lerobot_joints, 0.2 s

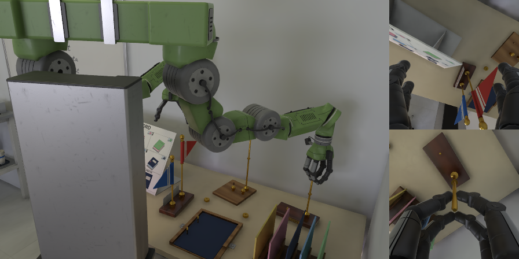R joints 51 25 52 15 36 -112 47, 427 -627 212, 0 0 -100, 48 -88 0, 2, tips 18 -8 147, 18 10 147, -18 6 146, -18 -5 146. L joints -21 46 31 32 127 139 -122, 636 -19 333, 0 0 -100, 0 -100 0, 126, tips 18 74 147, 18 -74 147, -18 -74 147, -18 74 147. Torso joints 841. Base. Camera -691 -344 815, 92 15 -36, 17 -98 2
{"right_j1.pos": 51.0, "right_j2.pos": 24.6, "right_j3.pos": 52.2, "right_j4.pos": 15.1, "right_j5.pos": 36.4, "right_j6.pos": -112.1, "right_j7.pos": 46.8, "right_grip.pos": 2, "right_thumb_x.pos": 17.6, "right_thumb_y.pos": -7.8, "right_thumb_z.pos": 147.2, "right_index_x.pos": 18.4, "right_index_y.pos": 10.2, "right_index_z.pos": 146.7, "right_middle_x.pos": -18.4, "right_middle_y.pos": 6.4, "right_middle_z.pos": 145.7, "right_ring_x.pos": -18.4, "right_ring_y.pos": -5.3, "right_ring_z.pos": 145.6, "left_j1.pos": -21.2, "left_j2.pos": 45.5, "left_j3.pos": 30.6, "left_j4.pos": 32.1, "left_j5.pos": 127.0, "left_j6.pos": 138.7, "left_j7.pos": -121.8, "left_grip.pos": 100, "left_thumb_x.pos": 18.4, "left_thumb_y.pos": 74.0, "left_thumb_z.pos": 146.6, "left_index_x.pos": 18.4, "left_index_y.pos": -74.1, "left_index_z.pos": 146.5, "left_middle_x.pos": -18.4, "left_middle_y.pos": -74.1, "left_middle_z.pos": 146.5, "left_ring_x.pos": -18.4, "left_ring_y.pos": 74.1, "left_ring_z.pos": 146.5, "t1.pos": 841.4, "forward.pos": 0.0, "left.pos": 0.0, "turn_left.pos": 0.0}

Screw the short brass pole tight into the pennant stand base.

{"right_j1.pos": 50.9, "right_j2.pos": 22.2, "right_j3.pos": 53.9, "right_j4.pos": 17.1, "right_j5.pos": 37.4, "right_j6.pos": -113.7, "right_j7.pos": 64.9, "right_grip.pos": 0, "right_thumb_x.pos": 18.5, "right_thumb_y.pos": 0.1, "right_thumb_z.pos": 143.9, "right_index_x.pos": 15.4, "right_index_y.pos": -2.0, "right_index_z.pos": 141.6, "right_middle_x.pos": -18.4, "right_middle_y.pos": -1.5, "right_middle_z.pos": 142.1, "right_ring_x.pos": -18.4, "right_ring_y.pos": 2.8, "right_ring_z.pos": 141.9, "left_j1.pos": -21.2, "left_j2.pos": 45.3, "left_j3.pos": 32.3, "left_j4.pos": 30.5, "left_j5.pos": 127.3, "left_j6.pos": 138.3, "left_j7.pos": -121.5, "left_grip.pos": 100, "left_thumb_x.pos": 18.4, "left_thumb_y.pos": 74.0, "left_thumb_z.pos": 146.6, "left_index_x.pos": 18.4, "left_index_y.pos": -74.1, "left_index_z.pos": 146.5, "left_middle_x.pos": -18.4, "left_middle_y.pos": -74.1, "left_middle_z.pos": 146.5, "left_ring_x.pos": -18.4, "left_ring_y.pos": 74.1, "left_ring_z.pos": 146.5, "t1.pos": 838.6, "forward.pos": 0.0, "left.pos": 0.1, "turn_left.pos": 0.0}
